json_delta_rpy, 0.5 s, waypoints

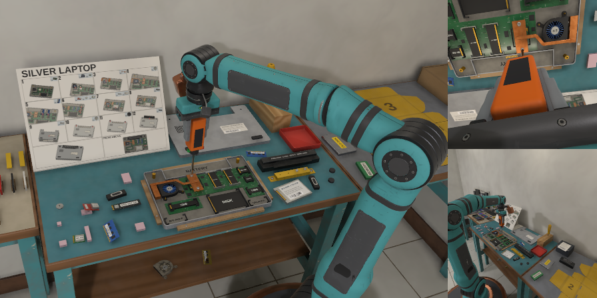R 516 179 179, 0 0 -100, 4 100 0, 42. Camera -431 733 994, 65 -45 -62, -50 -86 11

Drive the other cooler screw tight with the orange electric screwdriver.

{"arm": {"position": {"x": 0.0, "y": 0.0, "z": 16.0}, "rotation": {"roll": -0.1, "pitch": 0.1, "yaw": 1.7}, "grip": 0.22}}
